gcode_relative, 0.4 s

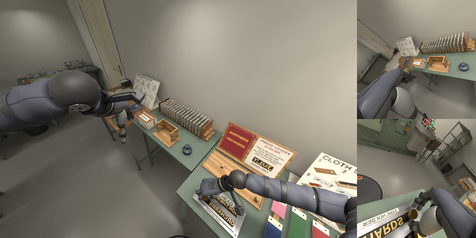R 328 -170 918, 1 -1 -100, 16 99 -1, 28, tips 15 26 124, 24 68 126, 6 69 126, -10 41 66, -21 39 59. L 457 144 1320, 0 0 -100, -100 0 0, 96, tips 15 12 123, 21 -106 124, 4 -106 125, -13 -107 122, -28 -104 102. Base. Camera 134 -8 1618, 76 -7 -65, -10 -100 0

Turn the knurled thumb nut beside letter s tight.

T1 G91 G1 X0.9 Y0.6 Z-0.2 A0.0 B0.5 C44.6 S27.7
